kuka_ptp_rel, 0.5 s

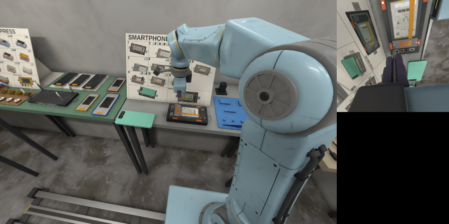R joints -30 12 -1 92 -27 90 88, 452 211 100, 0 -1 -100, -100 -7 0, 7. Torso joints 257. Base. Head 8 46. Camera 19 196 426, 69 10 -72, 14 -99 0

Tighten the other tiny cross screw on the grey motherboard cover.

PTP_REL {A1 -5.31, A2 -0.34, A3 -6.86, A4 0.23, A5 1.52, A6 0.52, A7 52.24}
GRIP(0.5)
